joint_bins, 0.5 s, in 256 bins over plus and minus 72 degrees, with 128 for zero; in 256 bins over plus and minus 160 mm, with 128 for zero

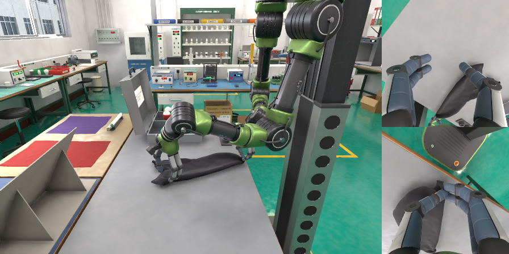R joints -76 -19 112 -33 -111 -58, 192 -11 44, 2 8 -100, -61 79 5, 0, tips 0 -3 141, 12 6 144, -12 7 145. L joints 19 8 105 35 -90 122, 542 318 174, 6 3 -100, 71 -70 2, 54, tips 0 36 146, 12 -35 147, -12 -35 147. Torso joints 718. Base. Camera 449 1000 634, 1 -92 -39, -100 -1 -1

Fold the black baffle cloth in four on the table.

128 128 128 128 128 128 0 128 128 128 128 128 128 128 128 128 100 131 108 111 158 157 110 128 128 128 128 128 128 128 128 128 128 128 128 128
